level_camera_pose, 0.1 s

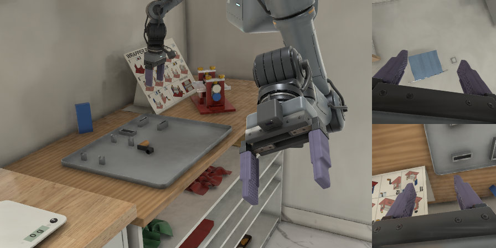R -150 474 1779, -10 99 10, -49 3 -87, 72. L 120 291 524, -11 54 -84, 81 -44 -39, 94. Base. Camera 1499, -1 35 94, 100 4 0
R463618695490599510451503413072 L530573381489554416581456461094 B500500500

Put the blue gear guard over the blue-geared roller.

R450619689488599512441503419072
